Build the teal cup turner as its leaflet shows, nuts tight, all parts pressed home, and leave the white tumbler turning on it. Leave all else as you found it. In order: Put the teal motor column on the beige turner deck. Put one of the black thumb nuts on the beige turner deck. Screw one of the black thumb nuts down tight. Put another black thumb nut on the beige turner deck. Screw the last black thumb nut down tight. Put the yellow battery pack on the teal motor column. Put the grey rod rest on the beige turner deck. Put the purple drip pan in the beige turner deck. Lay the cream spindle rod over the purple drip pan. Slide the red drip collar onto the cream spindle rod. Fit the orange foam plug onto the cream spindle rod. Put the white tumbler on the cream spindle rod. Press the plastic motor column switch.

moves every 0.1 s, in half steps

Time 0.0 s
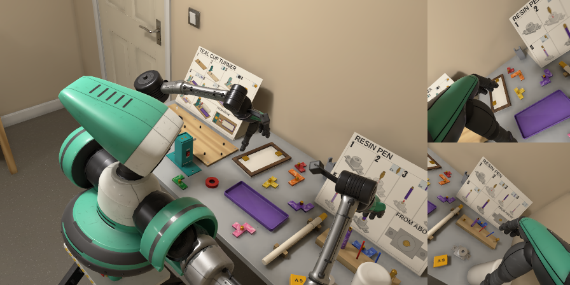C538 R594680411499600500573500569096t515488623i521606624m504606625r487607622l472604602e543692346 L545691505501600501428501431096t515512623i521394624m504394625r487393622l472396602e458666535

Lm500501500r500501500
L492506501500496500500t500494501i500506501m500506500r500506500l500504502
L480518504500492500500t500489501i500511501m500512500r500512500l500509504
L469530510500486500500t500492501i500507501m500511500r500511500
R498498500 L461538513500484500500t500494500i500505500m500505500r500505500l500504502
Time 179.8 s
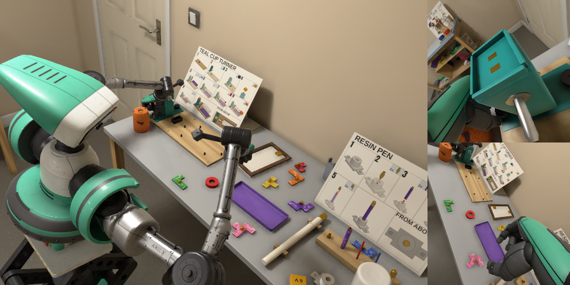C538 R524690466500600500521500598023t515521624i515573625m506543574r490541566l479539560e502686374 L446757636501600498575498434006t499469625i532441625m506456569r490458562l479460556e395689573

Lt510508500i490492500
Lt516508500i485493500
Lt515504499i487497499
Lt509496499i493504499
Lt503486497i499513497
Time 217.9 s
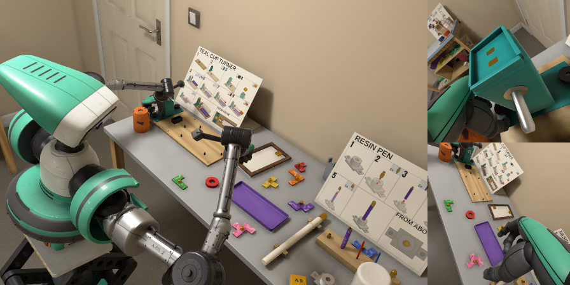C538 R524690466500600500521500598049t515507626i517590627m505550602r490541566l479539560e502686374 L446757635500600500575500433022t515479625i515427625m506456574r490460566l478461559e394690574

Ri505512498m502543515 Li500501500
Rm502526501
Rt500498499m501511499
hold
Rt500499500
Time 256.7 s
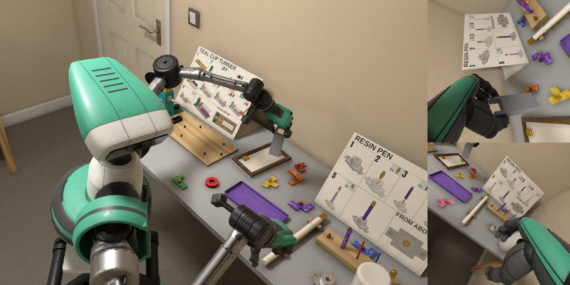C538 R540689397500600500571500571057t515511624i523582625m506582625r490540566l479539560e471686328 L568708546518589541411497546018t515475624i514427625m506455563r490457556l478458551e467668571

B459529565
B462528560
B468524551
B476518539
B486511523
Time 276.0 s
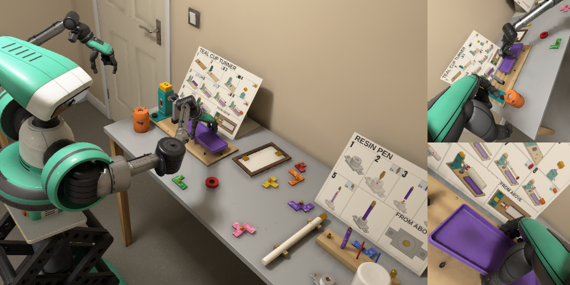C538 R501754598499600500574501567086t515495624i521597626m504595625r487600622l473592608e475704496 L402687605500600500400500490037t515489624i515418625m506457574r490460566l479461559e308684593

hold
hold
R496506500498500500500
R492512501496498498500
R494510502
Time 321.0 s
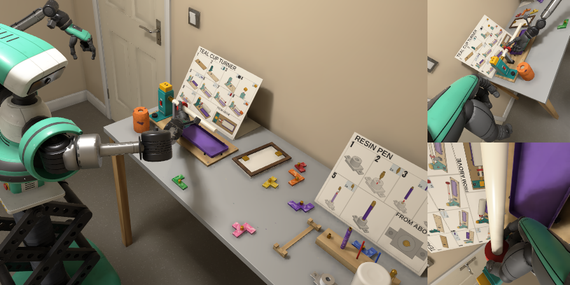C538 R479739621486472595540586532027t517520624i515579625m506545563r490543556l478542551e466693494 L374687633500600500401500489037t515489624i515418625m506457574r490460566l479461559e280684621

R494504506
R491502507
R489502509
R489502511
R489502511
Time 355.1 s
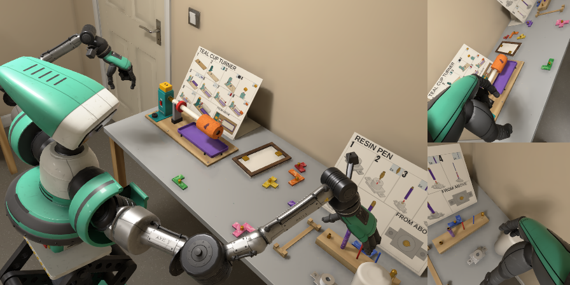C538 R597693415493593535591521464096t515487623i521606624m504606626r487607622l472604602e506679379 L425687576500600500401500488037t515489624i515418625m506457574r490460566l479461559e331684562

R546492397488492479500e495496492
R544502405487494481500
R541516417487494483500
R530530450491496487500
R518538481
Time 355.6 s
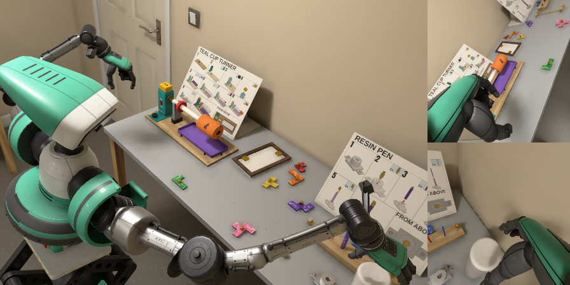C538 R610695390506597524595502470096t515488623i521606624m504606626r487607622l472604602e505680378 L425687576500600500401500488037t515489624i515418625m506457574r490460566l479461559e331684562

R506528500
hold
hold
hold
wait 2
R502498502
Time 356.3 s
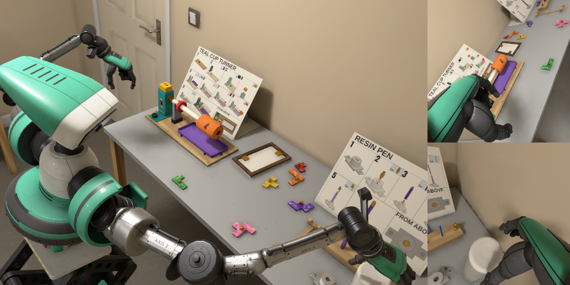C538 R610698390507597524595501470096t515488623i521606624m504606626r487607622l472604602e505682377 L425687576500600500401500488037t515489624i515418625m506457574r490460566l479461559e331684562

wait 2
R500500500
hold
R500502500
R500514502
R502532506
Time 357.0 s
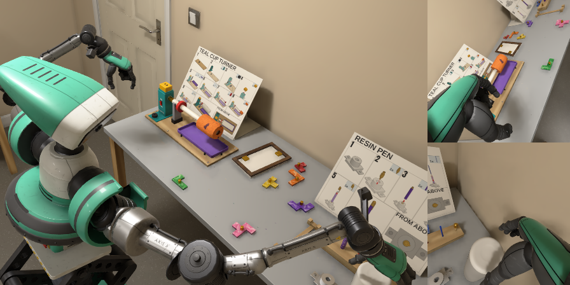C538 R611699391507597524595501470096t515488623i521606624m504606626r487607622l472604602e505682377 L425687576500600500401500488037t515489624i515418625m506457574r490460566l479461559e331684562

R503546508500500502500
R505550512
R503544510
R501534508
R500520504
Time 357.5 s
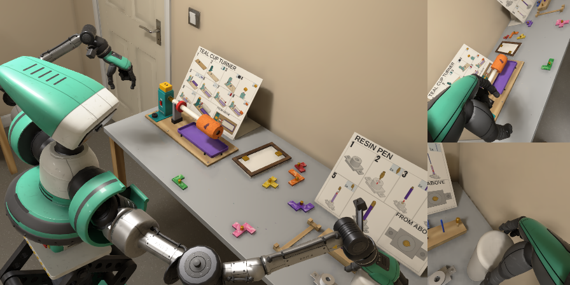C538 R611710393506597524595502470096t515488623i521606624m504606626r487607622l472604602e504685375 L425687576500600500401500488037t515489624i515418625m506457574r490460566l479461559e331684562

hold
R500500500
hold
Rt500506502i500498501m500498500r500497500l500498501
Rt500509502i500495501m500495500r500495500l500496502
Rl500496502
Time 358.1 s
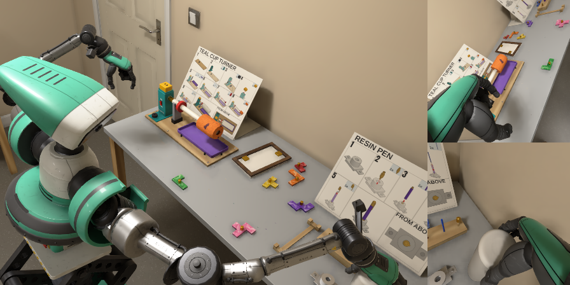C538 R612711394506597524595501470094t515494624i521602625m504603626r487603622l472599605e504686375 L425687576500600500401500488037t515489624i515418625m506457574r490460566l479461559e331684562

Ri500494500m500496499r500496500l500495503
Ri500500501m500496500r500496500l500495502
Rt500496500m500495500r500496500l500495502
Rm500494500r500496500l500498501
R500500500t500502501i500496501m500498500r500496500l500502499
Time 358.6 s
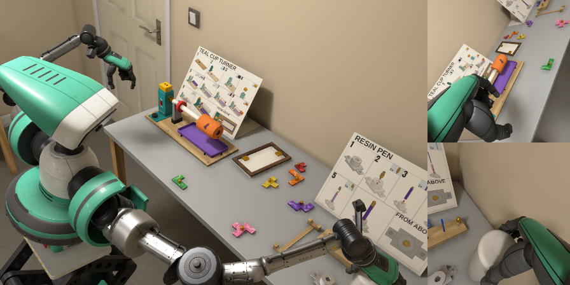C538 R612711394506597524595501470091t515493625i521601626m504596625r488597622l472593608e504686375 L425687576500600500401500488037t515489624i515418625m506457574r490460566l479461559e331684562

Rt500524503i499486502m500495500
Rt501544500i499477502m500490500r500498500
Rt502548496i499475501m500487499
Ri499474501m500484499r500499500l499503499
Rt502542494i499472500m501482499r500498500l499502499
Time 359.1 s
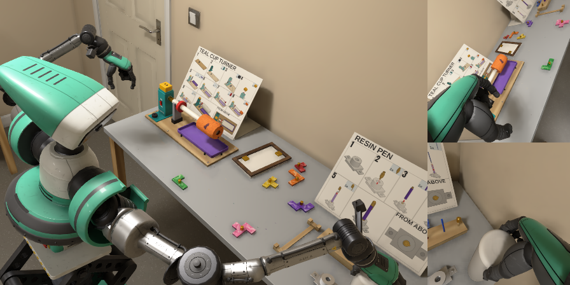C538 R612711394506597524595501470076t515505627i521596626m504596625r488594622l473592608e504686375 L425687576500600500401500488037t515489624i515418625m506457574r490460566l479461559e331684562

Rt502541494
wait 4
R498498500
hold
hold
R498474502
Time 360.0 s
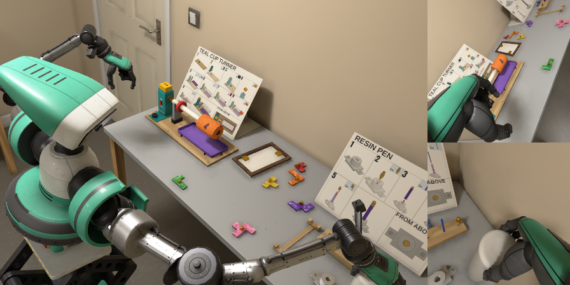C538 R612711393506597524595501470075t515505626i521595626m504596625r488593622l473590609e504686375 L425687576500600500401500488037t515489624i515418625m506457574r490460566l479461559e331684562

R495450508502502504500
R489432533509504511500
R479432561516506521500
R473444586522508532500e527446560
R468462598525508536500e527448562
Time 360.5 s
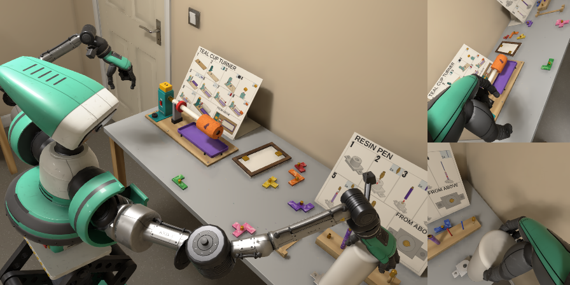C538 R607698405494594533592518466075t515505626i521595626m504596625r488593622l473590609e508677383 L425687576500600500401500488037t515489624i515418625m506457574r490460566l479461559e331684562

R468480604527510538500
R466494606525510536500
R463510607525510536500
R464518605523508534500
R464528603523508534500
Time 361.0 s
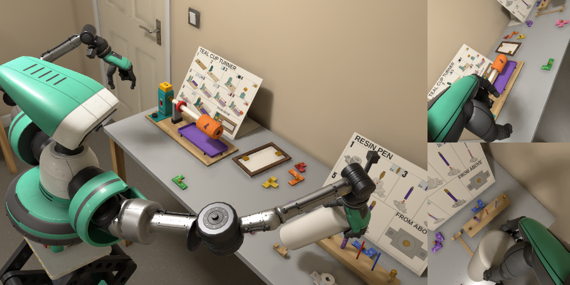C538 R596698435468577556576556467075t515505626i521595626m504596625r488593622l473591609e513673396 L425687576500600500401500488037t515489624i515418625m506457574r490460566l479461559e331684562

R466534604522508532500t504541494m500483499
R464540601522510532500e511516519
R464542601520510530500e509514517
R464546599520508530500e507520517
R466550600520508528500e510524521
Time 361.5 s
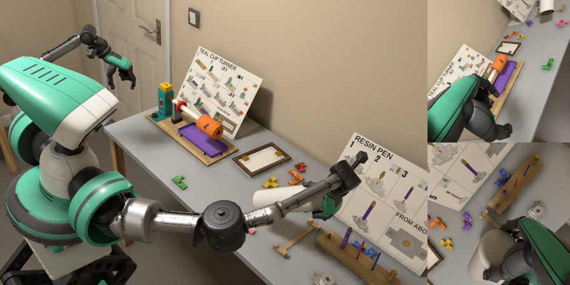C538 R586709462455555570555579473075t516505626i521595626m503596625r488593622l473591609e516677401 L425687576500600500401500488037t515489624i515418625m506457574r490460566l479461559e331684562

R466550600520508528500e512524523
R466552598518508528500
R464552597518508528500
R464552597518510528500
R464552597518510526500
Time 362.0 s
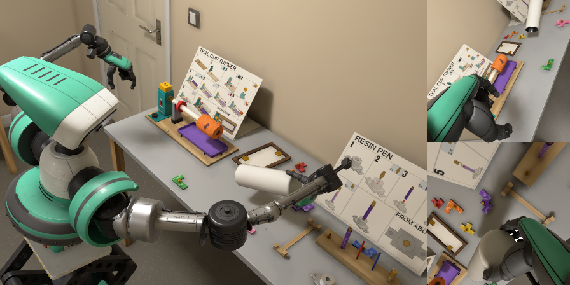C538 R578720485450535579535592481075t516506626i521595626m503596625r488593622l473591609e518684408 L425687576500600500401500488037t515489624i515418625m506457574r490460566l479461559e331684562

R464552599518508526500
R464552599518508526500e508530545
R464550599518510528500
R464546601518510528500
R464544601516510525500e500556556
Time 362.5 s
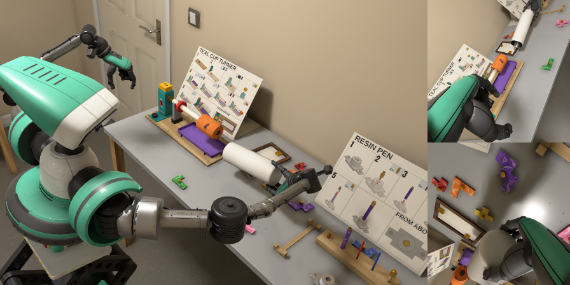C538 R567734514451510587510599494075t516506626i521595626m503596625r488593622l473591608e520693420 L425687576500600500401500488037t515489624i515418625m506457574r490460566l479461559e331684562

R462536595514508521500e496554550
R461526585513508519500
R463512565
R468504544504502504500t501540495m501483499
R482500521
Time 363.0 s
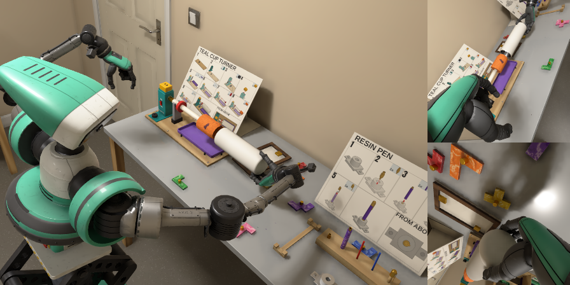C538 R558739532454500589499600500075t516506626i521595626m504596625r488593622l473591608e519701429 L425687576500600500401500488037t515489624i515418625m506457574r490460566l479461559e331684562

R494498506
hold
R500496498502500502500
R498496500
R498496502
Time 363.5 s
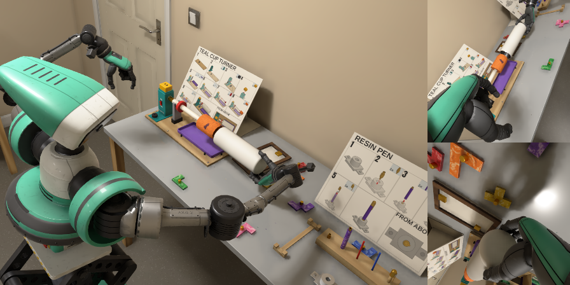C538 R557739532454499589499600500075t515506626i521595626m504596625r488593622l473592608e519701429 L425687576500600500401500488037t515489624i515418625m506457574r490460566l479461559e331684562

R495496508502500502500
R491496515504498502500
R488496519
R491496517
hold
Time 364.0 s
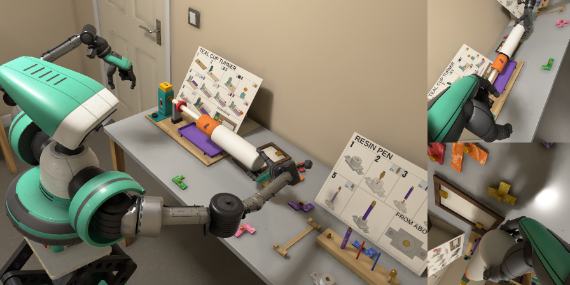C538 R556738536453498588498600501075t515506626i521595626m504596625r488593622l473592608e518702432 L425687576500600500401500488037t515489624i515418625m506457574r490460566l479461559e331684562

R498496502
hold
hold
hold
R502494498
R504494498
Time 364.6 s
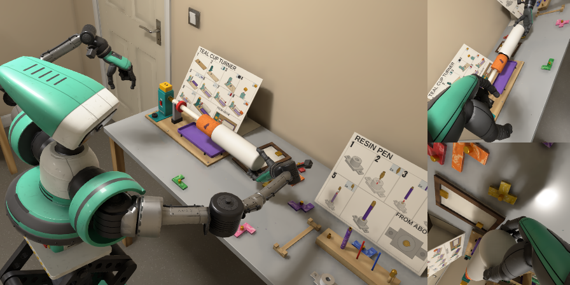C538 R556738536453498588498600501075t515506626i521595626m504596625r488593622l473592608e518701432 L425687576500600500401500488037t515489624i515418625m506457574r490460566l479461559e331684562

hold
R498498502
R496498502
R494498504
R496498502500500500500
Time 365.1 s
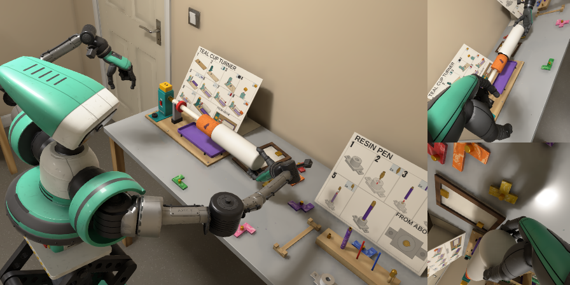C538 R556738536453498588499600501075t515506626i521595626m504596625r488593622l473592608e518701433 L425687576500600500401500488037t515489624i515418625m506457574r490460566l479461559e331684562

R494498504
R494498506
R491498507
R491498509
R491496509
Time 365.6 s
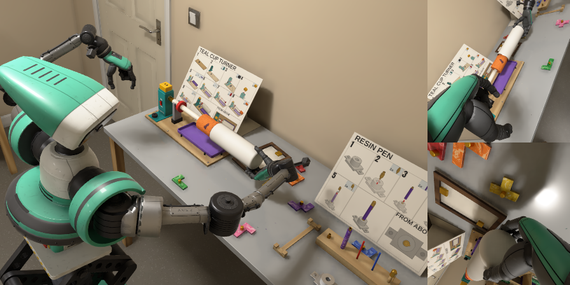C538 R554738538453499588499600501075t515506626i521595626m504596625r488593622l473592608e518701433 L425687576500600500401500488037t515489624i515418625m506457574r490460566l479461559e331684562

R491496507
R491496507
R493498507t503540495i498472500
R493498507
hold
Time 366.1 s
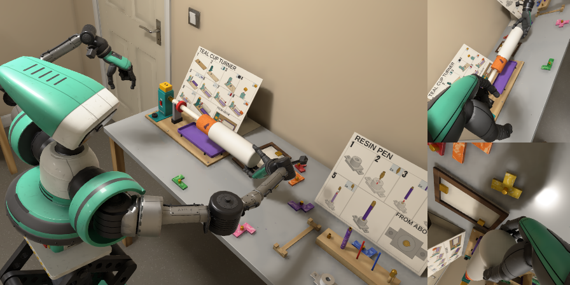C538 R552738540453499588499600501075t515506626i521595626m504596625r488593622l473592608e518701434 L425687576500600500401500488037t515489624i515418625m506457574r490460566l479461559e331684562

hold
hold
R498496502t502543494i499475501m501486500
R487496515
R472496530
R458498545
